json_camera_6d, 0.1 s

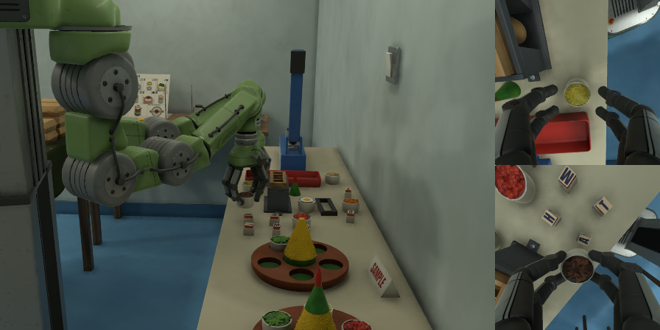R -5 86 1329, -1 96 28, -85 14 -52, 32, tips 19 -23 146, 18 24 146, -18 24 146, -18 -24 146. L 7 33 1550, -1 96 28, -99 -5 16, 60, tips 18 38 146, 18 -38 146, -18 -38 146, -18 38 146. Base. Camera 514, 1 -96 -28
{"right": {"position": [-0.005, 0.086, 1.329], "rotation": [0.534, 0.238, -0.811, -0.845, 0.138, -0.516], "gripper": 0.032, "thumb": [0.019, -0.023, 0.146], "index": [0.018, 0.024, 0.146], "middle": [-0.018, 0.024, 0.146], "ring": [-0.018, -0.024, 0.146]}, "left": {"position": [0.007, 0.033, 1.550], "rotation": [-0.166, 0.272, -0.948, -0.986, -0.051, 0.157], "gripper": 0.060, "thumb": [0.018, 0.038, 0.146], "index": [0.018, -0.038, 0.146], "middle": [-0.018, -0.038, 0.146], "ring": [-0.018, 0.038, 0.146]}, "base": [0.000, 0.000, 0.000]}

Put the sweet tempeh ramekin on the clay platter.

{"right": {"position": [0.012, 0.049, 1.298], "rotation": [0.461, 0.248, -0.852, -0.887, 0.116, -0.446], "gripper": 0.017, "thumb": [0.019, -0.011, 0.142], "index": [0.018, 0.007, 0.140], "middle": [-0.018, 0.006, 0.141], "ring": [-0.018, -0.007, 0.140]}, "left": {"position": [0.007, 0.033, 1.550], "rotation": [-0.166, 0.272, -0.948, -0.986, -0.051, 0.158], "gripper": 0.061, "thumb": [0.018, 0.039, 0.146], "index": [0.018, -0.038, 0.146], "middle": [-0.018, -0.039, 0.146], "ring": [-0.018, 0.038, 0.146]}, "base": [0.000, 0.000, 0.000]}
